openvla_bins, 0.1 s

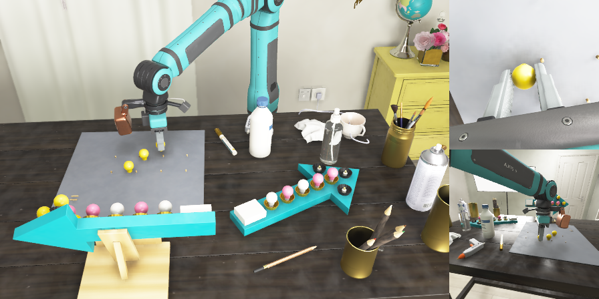R -196 -19 1350, 0 80 60, 19 59 -78, 27. Camera 834, 0 -80 -60

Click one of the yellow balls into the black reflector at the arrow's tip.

136 121 119 128 128 128 49
